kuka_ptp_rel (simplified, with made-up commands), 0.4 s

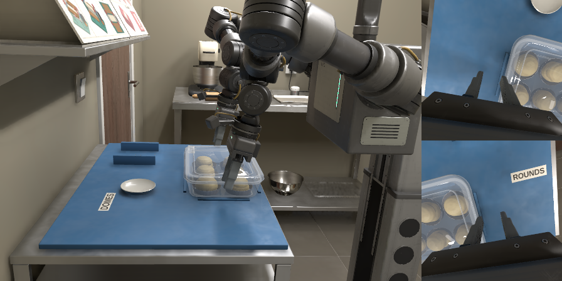R joints 111 16 -110 130 -72 -4 21, 433 -132 78, 20 -2 -98, 0 -100 2, 39. L joints 114 27 -117 138 -70 -10 18, 430 205 78, 26 2 -97, 1 -100 -2, 38. Torso joints 739. Base. Camera 531 1061 430, -6 -96 -28, -100 5 4

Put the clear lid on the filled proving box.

R: PTP_REL {A1 -0.70, A2 0.17, A3 -0.42, A4 0.09, A5 0.02, A6 -0.94, A7 -0.15}
R: GRIP(40.9)
L: PTP_REL {A1 -0.78, A2 0.40, A3 -0.36, A4 0.18, A5 -0.06, A6 -1.07, A7 -0.27}
L: GRIP(40.2)
